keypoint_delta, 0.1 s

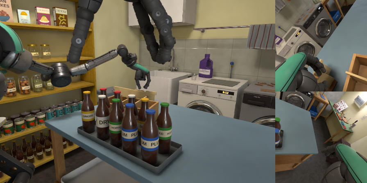R -27 13 261, 0 100 0, 97 0 25, 96, tips 15 -12 123, 21 106 124, 4 106 125, -13 107 122, -28 104 102. L 28 220 974, 2 100 2, -91 2 -42, 19, tips 15 -30 124, 23 -64 125, 6 -64 125, -10 -40 66, -21 -39 59. Base. Camera 368, 0 25 97, 100 -1 0

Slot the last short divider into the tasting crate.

R500500500 L513500516506501496492501502t500500500i500500500m500500500r500500499l499500499 B500500500
